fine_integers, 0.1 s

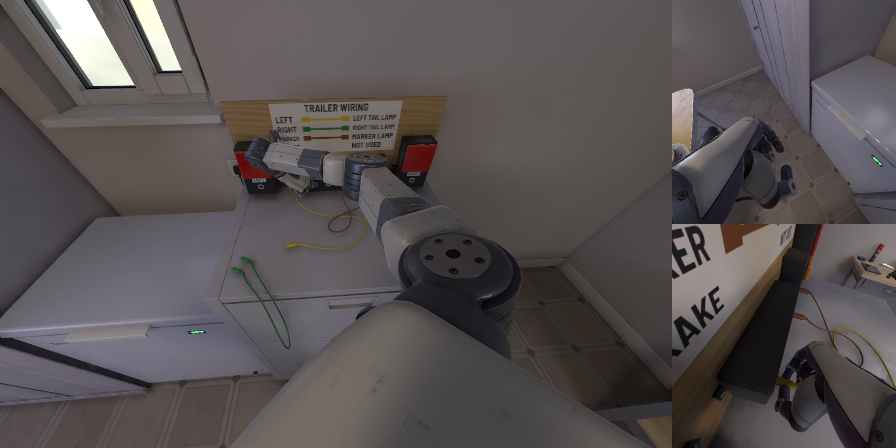R 608 -520 41, 32 -23 -92, -81 -57 -14, 0, tips 16 36 106, 18 57 108, 6 45 63, -10 43 56, -22 41 51. L 471 351 174, 11 -38 -92, -81 -57 14, 10, tips 17 -29 107, 17 -65 108, 7 -44 74, -10 -40 66, -21 -39 60. Base. Head -53 46. Camera 96 -61 546, 42 -56 -71, -80 -60 0
60847,-51968,4061,26632,-14353,6106,0,1600,3629,10558,1835,5735,10805,641,4480,6296,-1002,4289,5595,-2188,4145,5084,47120,35085,17379,25172,-12577,3976,1013,1740,-2918,10654,1745,-6497,10792,662,-4366,7360,-977,-4007,6597,-2105,-3876,5978,0,0,0,-9234,7985

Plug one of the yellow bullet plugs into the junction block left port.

61511,-53072,3936,26861,-14023,6145,0,2169,5660,9268,2338,3669,9348,639,4500,6364,-1057,4287,5603,-2132,4149,5151,47341,34835,17362,25188,-12581,3937,1012,1673,-2880,10674,1756,-6511,10784,660,-4373,7376,-983,-4012,6593,-2079,-3869,5985,17,-8,-1,-9227,7985
